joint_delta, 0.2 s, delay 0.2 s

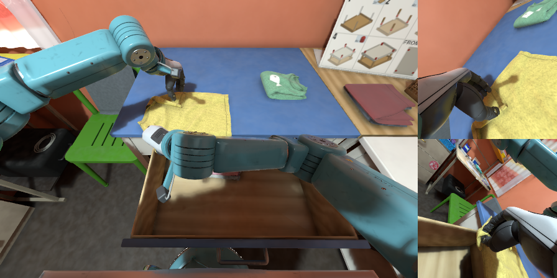R joints 73 5 -78 118 17 -82 43, 450 133 806, 30 10 -95, 59 76 27, 0, tips 14 45 122, 23 56 125, 4 55 124. L joints 99 33 -78 94 58 -71 47, 650 110 847, 0 0 -100, -96 28 0, 39, tips 15 -20 124, 21 -74 126, 4 -74 126. Torso joints 142. Base. Head 0 55. Camera 218 0 1181, 57 0 -82, 0 -100 0

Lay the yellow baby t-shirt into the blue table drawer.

R500500500500500500500500t505526486i497479490m501491496 L471517481521458539522504t500502500i500498499m500498499 B500500500 E500500
